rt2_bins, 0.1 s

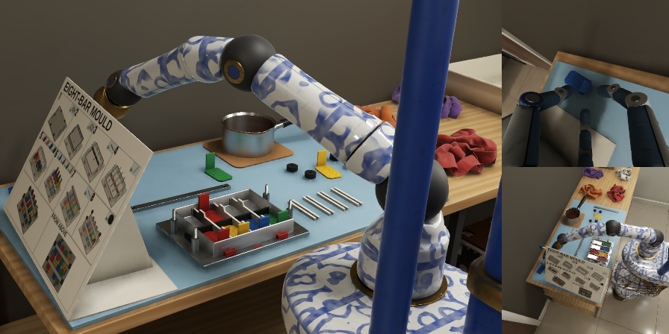R 754 330 73, 49 46 -74, -7 -83 -56, 42, tips 0 -29 146, 25 14 147, -25 14 146. Base. Camera -595 789 701, 74 -53 -41, -57 -82 4

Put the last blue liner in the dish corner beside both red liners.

0 128 128 128 128 128 128 179 128 128 128 128 128 128 128 128 128 128 128 128
